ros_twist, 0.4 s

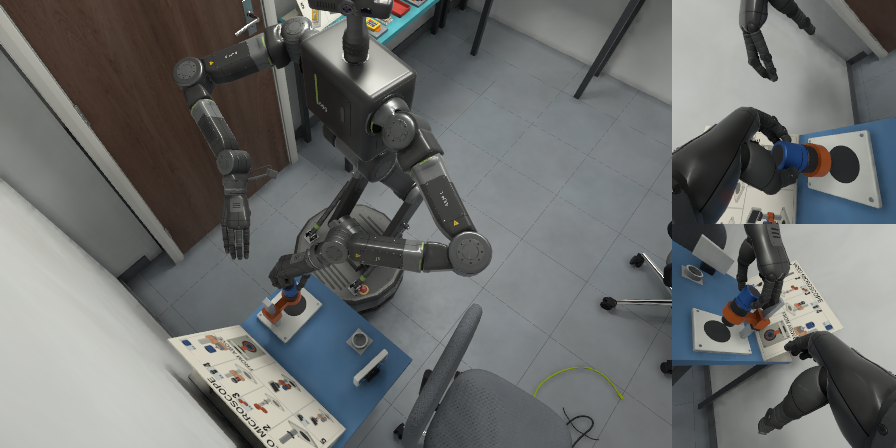R 449 66 988, 29 19 -94, 45 84 31, 96, tips 15 -12 123, 21 106 124, 4 106 125, -13 107 122, -28 104 102. L 422 253 978, 34 15 -93, -64 76 -11, 33, tips 14 -22 124, 23 -70 125, 5 -71 125, -10 -43 57, -22 -42 51. Base. Camera 590 708 2126, -29 -40 -87, -78 62 -2

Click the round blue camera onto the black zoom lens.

right_twist: {linear: {x: -0.002, y: 0.000, z: 0.001}, angular: {x: 0.00, y: 0.00, z: 0.00}}
right_gripper: {position: 0.096}
right_thumb: {thumb_x: 0.000, thumb_y: 0.000, thumb_z: 0.000}
right_index: {index_x: 0.000, index_y: 0.000, index_z: 0.000}
right_middle: {middle_x: 0.000, middle_y: 0.000, middle_z: 0.000}
right_ring: {ring_x: 0.000, ring_y: 0.000, ring_z: 0.000}
right_little: {little_x: 0.000, little_y: 0.000, little_z: 0.000}
left_twist: {linear: {x: -0.001, y: 0.001, z: -0.014}, angular: {x: 0.00, y: 0.00, z: 0.00}}
left_gripper: {position: 0.017}
left_thumb: {thumb_x: 0.001, thumb_y: -0.004, thumb_z: -0.005}
left_index: {index_x: 0.002, index_y: 0.004, index_z: -0.003}
left_middle: {middle_x: 0.000, middle_y: 0.006, middle_z: -0.004}
left_ring: {ring_x: 0.000, ring_y: 0.001, ring_z: -0.003}
left_little: {little_x: 0.000, little_y: 0.000, little_z: 0.000}
cmd_vel: {linear: {x: 0.000, y: 0.000}, angular: {z: 0.000}}
